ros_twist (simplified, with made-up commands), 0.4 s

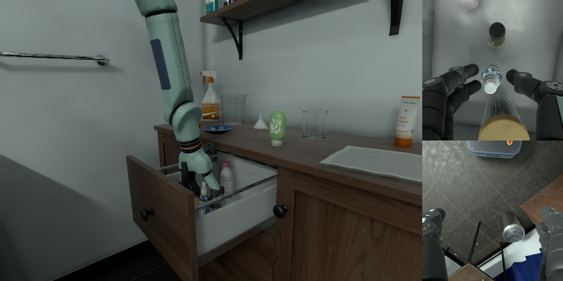R 532 7 498, 0 0 -100, 0 100 0, 152, tips 0 -92 177, 15 90 178, -15 90 178. L 344 709 66, 14 20 -97, 82 -57 0, 43, tips 0 34 177, 15 -32 179, -15 -31 178. Camera 462 53 403, -13 97 -22, 99 13 -3

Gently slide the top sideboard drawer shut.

right_twist: {linear: {x: 0.000, y: 0.000, z: 0.000}, angular: {x: 0.00, y: 0.00, z: 0.00}}
right_gripper: {position: 0.152}
right_thumb: {thumb_x: 0.000, thumb_y: 0.000, thumb_z: 0.000}
right_index: {index_x: 0.000, index_y: 0.000, index_z: 0.000}
right_middle: {middle_x: 0.000, middle_y: 0.000, middle_z: 0.000}
left_twist: {linear: {x: -0.001, y: -0.001, z: 0.059}, angular: {x: 0.00, y: 0.00, z: 0.00}}
left_gripper: {position: 0.044}
left_thumb: {thumb_x: 0.000, thumb_y: 0.000, thumb_z: 0.000}
left_index: {index_x: 0.000, index_y: 0.000, index_z: 0.000}
left_middle: {middle_x: 0.000, middle_y: 0.000, middle_z: 0.000}
